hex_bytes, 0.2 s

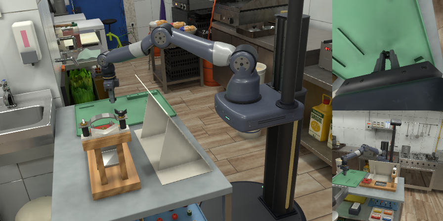R -337 648 1519, -1 100 0, -2 0 100, 16. Base. Camera 1556, -4 43 90, 100 8 0

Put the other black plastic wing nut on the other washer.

78A69868D803804642E88800800800
